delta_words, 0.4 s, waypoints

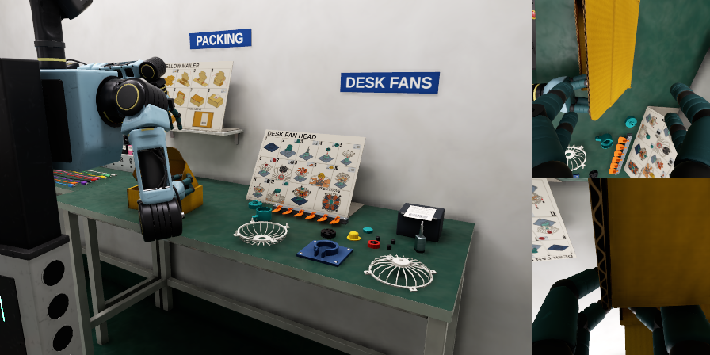R -282 340 1324, 30 -13 95, -95 2 30, 0, tips 18 -8 129, 19 5 130, -19 5 130, -19 -7 131. L -344 173 1339, 9 96 26, 29 -28 91, 99, tips 18 58 131, 19 -57 131, -19 -58 131, -19 58 131. Base. Camera 455, 0 24 97, 100 0 0

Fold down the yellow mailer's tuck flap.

R right 1 down 1 tipaway 0t500515492i500476486m500471480r500533476 L right 32 down 16 away 34 tipnear 6 cw 2 tipleft 2 open 1t500500500i500499500m500499500r500500500 B500500500
